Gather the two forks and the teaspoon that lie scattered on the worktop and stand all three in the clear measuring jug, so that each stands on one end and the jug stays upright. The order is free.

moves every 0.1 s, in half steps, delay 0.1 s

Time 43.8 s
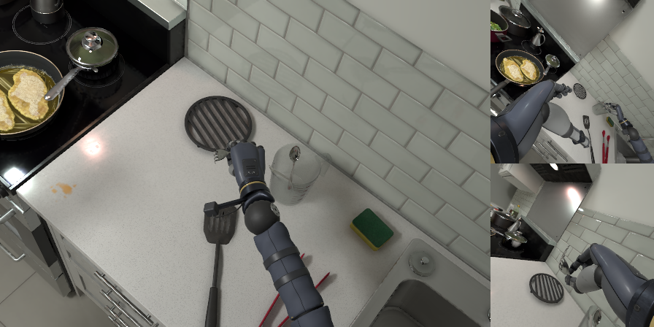C558 R526784429478575562495435576000t515537624i516554625m506545563r490543556l478542551e569768307 L399742396596529496503475403096t515512623i521394624m504394625r487393622l472396602e326783328

R557470521475510526500
R557474521472510522500
R556476521470508521500
R556476521469510517500
R556478521466512513500
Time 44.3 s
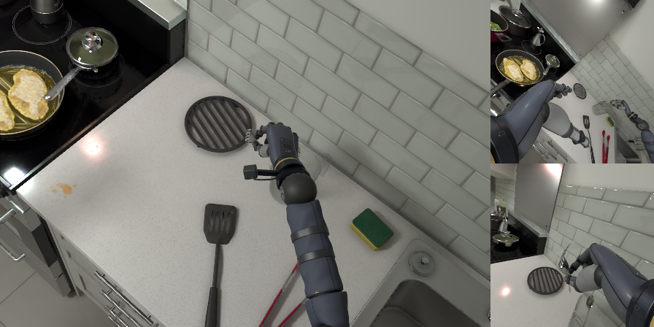C558 R541777434465582545514457589000t516538624i516555626m506545563r490543556l478542551e569761312 L399742396596529496503475403096t515512623i521394624m504394625r487393622l472396602e326783328

R556482521465514509500
R556488523466514505500
R556492523467516499500i501491497
R551496520469516496500
R540498514472514494500
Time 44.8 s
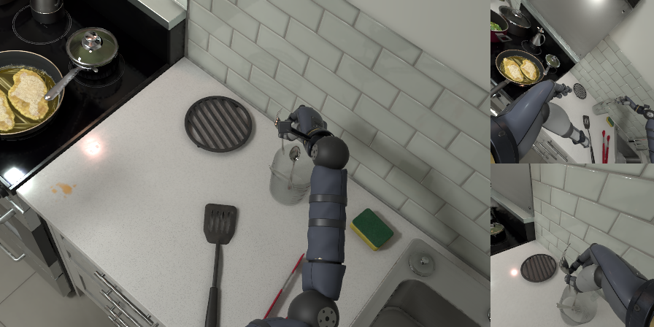C558 R556773439462590523528487595000t516538624i516555626m506545563r490543556l478542551e561759329 L399742396596529496503475403096t515512623i521394624m504394625r487393622l472396602e326783328

R526500509480512492500
R513500503491508494500
hold
hold
hold
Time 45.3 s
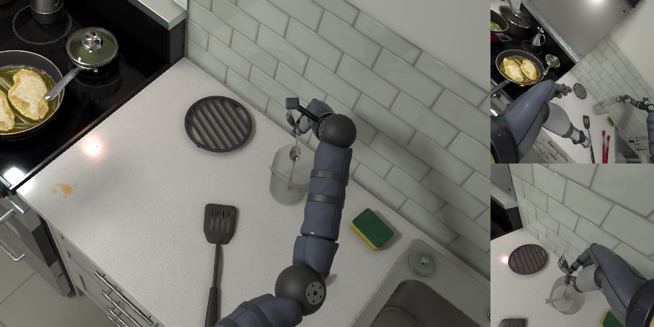C558 R562773440467594513536500593000t516538624i516555626m506545563r490543556l478542551e556755337 L399742396596529496503475403096t515512623i521394624m504394625r487393622l472396602e326783328

R498522502500500502500
R495548503501502504500e506520489
R493572504504502507500e511528483
R495586503504504509500
R500596500504504509500
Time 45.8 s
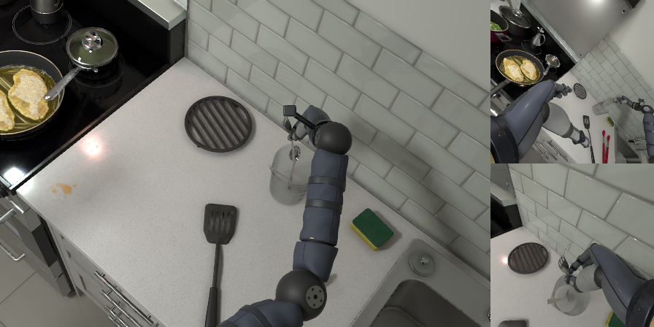C558 R561782441465593514536500593000t516538624i516555626m506545563r490543556l478542551e557758335 L399742396596529496503475403096t515512623i521394624m504394625r487393622l472396602e326783328

R502594500504504509500
R502586500503502505500
R500574500
R500556498
R500542498
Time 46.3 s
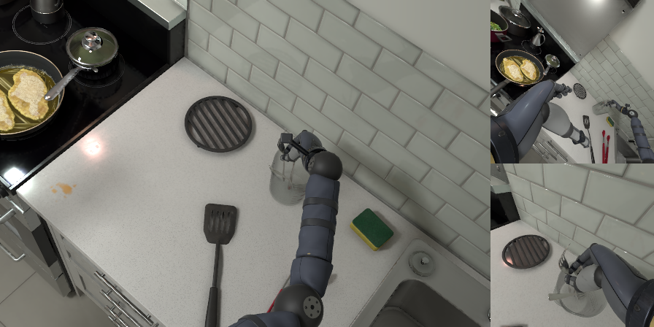C558 R561805441460590517539500592000t516538624i516555626m506545563r490543556l478542551e557768332 L399742396596529496503475403096t515512623i521394624m504394625r487393622l472396602e326783328

R500530500
R500520500
R500510500
hold
hold
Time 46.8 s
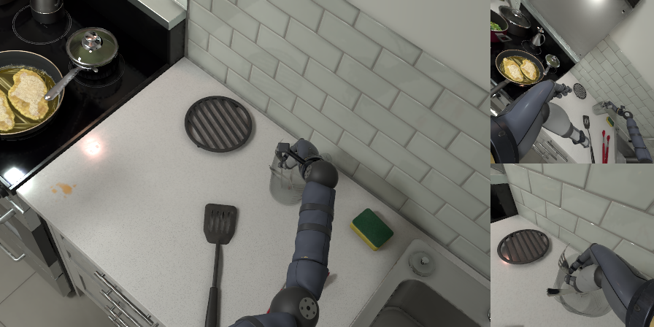C558 R561813441460590517539499592000t516538624i516555626m506545563r490543556l478542551e556771332 L399742396596529496503475403096t515512623i521394624m504394625r487393622l472396602e326783328

hold
Rt500506498i501493498
Rt500502499i500498499
Rt500499500i500501500
Rt500498500i500502500
Rt500497500i499503500
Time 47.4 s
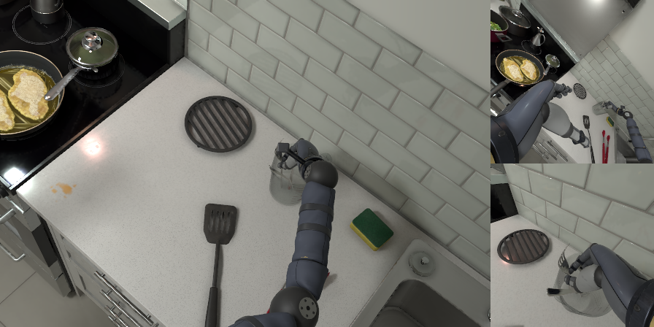C558 R561813441460590517539500592000t516537624i516556626m506545563r490543556l478542551e556771332 L399742396596529496503475403096t515512623i521394624m504394625r487393622l472396602e326783328

Rt500496500i499504500
Rt499496500i499506500m500499505r500498504l501498502
Ri499504500m500499504r500499503l501498505
Ri500502500m500499508r500498507l500499504
Rm500500504r500500504l500499503
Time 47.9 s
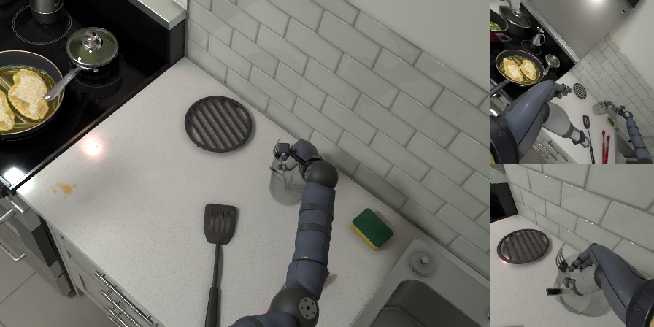C558 R561813441460590517539500592006t515532624i515561626m506544566r490542559l479540553e556771332 L399742396596529496503475403096t515512623i521394624m504394625r487393622l472396602e326783328

Rm500501504r500500504l500500502
Rm500500502r500500502
Rm500500502r500500502l500500502
Rm500500502r500500502
Rm500500502r500500502l500500502
R500498500t500497500i500503500r500499501
R502492498t500495500i500505500r500499501l501500501
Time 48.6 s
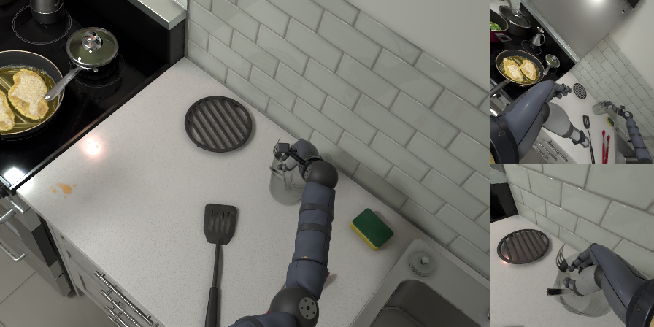C558 R561813441460590517539500592007t515532624i516562626m507544573r490541565l478539558e556771332 L399742396596529496503475403096t515512623i521394624m504394625r487393622l472396602e326783328

R505482497i499504500
R509470496
R509460496
R511448494
R515442493
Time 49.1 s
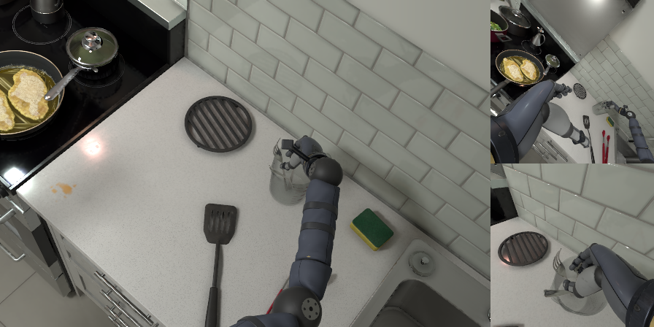C558 R563807441460590517539500592013t515527624i515566626m507544574r490540566l479539559e557769332 L399742396596529496503475403096t515512623i521394624m504394625r487393622l472396602e326783328

R516444490
R514446489e511474494
R516438480e517470484
R520428469
R520426457
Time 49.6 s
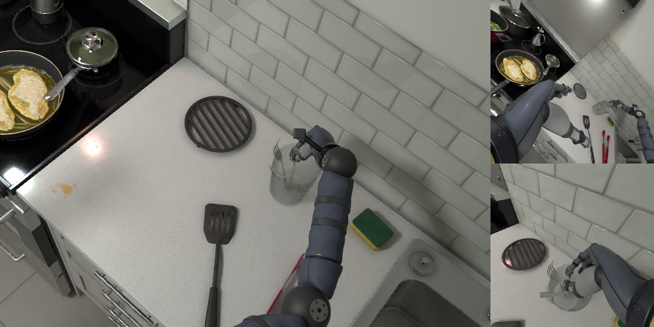C558 R567792438460590517539499592013t515527624i515566626m507544574r490540566l479539559e560762330 L399742396596529496503475403096t515512623i521394624m504394625r487393622l472396602e326783328

R517432447500500502500
R515446437
R515458436
R514470448
R511482465
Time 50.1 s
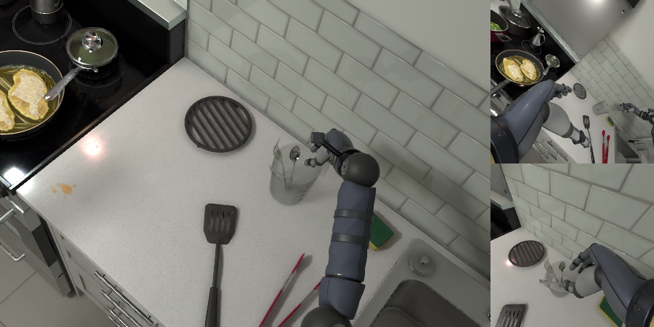C558 R572776423460590518539499592013t515527624i515566626m507544574r490540566l479539559e568756317 L399742396596529496503475403096t515512623i521394624m504394625r487393622l472396602e326783328

R505494485
hold
hold
R500498500
R500498498
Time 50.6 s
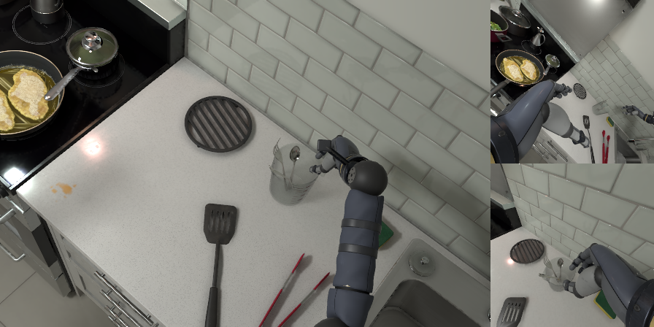C558 R573774419459590517539500592013t515527624i515566626m507544574r490540566l479539559e570755313 L399742396596529496503475403096t515512623i521394624m504394625r487393622l472396602e326783328

hold
hold
hold
hold
hold
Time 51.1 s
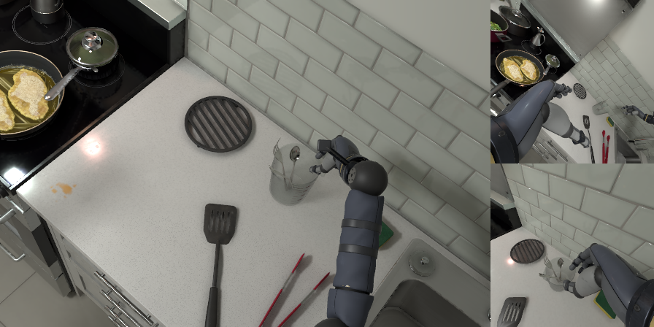C558 R573774419459590517539500592013t515527624i515566626m507544574r490540566l479539559e570755312 L399742396596529496503475403096t515512623i521394624m504394625r487393622l472396602e326783328

hold
hold
hold
hold
hold
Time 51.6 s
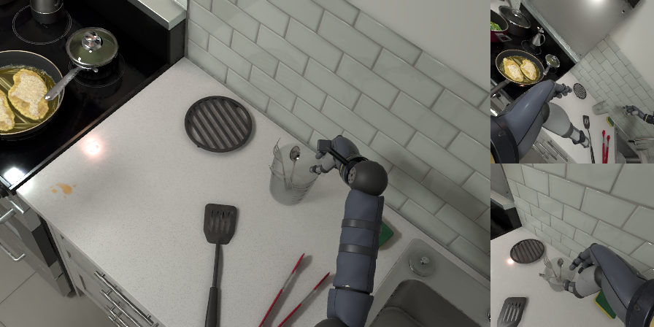C558 R573774419459590517539500592013t515527624i515566626m507544574r490540566l479539559e570755312 L399742396596529496503475403096t515512623i521394624m504394625r487393622l472396602e326783328

done
